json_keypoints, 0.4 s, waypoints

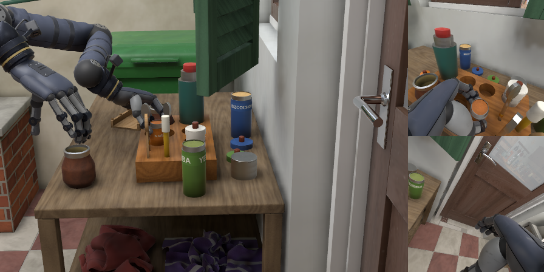R 500 -200 972, 0 0 -100, 100 -1 0, 87, tips 16 -4 125, 21 97 125, 4 98 125, -12 98 121, -28 98 106. L 519 239 831, 57 -31 -76, -46 -89 1, 33, tips 15 -20 125, 23 -68 126, 7 -68 125, -10 -43 56, -22 -42 51. Base. Camera 1026 -1064 1321, -26 90 -35, 96 28 -1
{"right": {"points": [500.4, -200.5, 1092.3, 447.1, -199.7, 972.4, 553.7, -200.3, 972.3], "thumb": [15.5, -4.3, 124.5], "index": [21.1, 96.9, 125.5], "middle": [3.6, 97.6, 125.3], "ring": [-12.1, 98.1, 121.3], "little": [-27.8, 97.9, 105.7]}, "left": {"points": [450.6, 275.9, 922.2, 506.6, 215.2, 831.1, 531.2, 262.2, 830.4], "thumb": [15.0, -20.3, 124.5], "index": [23.4, -68.3, 125.6], "middle": [6.7, -68.4, 125.0], "ring": [-10.4, -43.3, 55.6], "little": [-22.0, -42.1, 50.8]}, "base": [0.0, 0.0, 0.000]}

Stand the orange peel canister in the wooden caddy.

{"right": {"points": [500.3, -200.8, 1092.5, 447.1, -199.9, 972.4, 553.7, -200.3, 972.5], "thumb": [15.3, -4.6, 124.6], "middle": [3.7, 98.6, 125.3], "ring": [-12.1, 98.2, 121.3], "little": [-27.8, 98.5, 105.3]}, "left": {"points": [450.2, 275.9, 915.6, 509.4, 221.6, 824.5, 527.3, 255.7, 823.9], "thumb": [16.6, -43.5, 119.3], "index": [22.4, -58.0, 123.1], "middle": [6.2, -56.4, 120.3], "ring": [-10.2, -42.8, 55.8], "little": [-21.6, -42.1, 50.8]}}
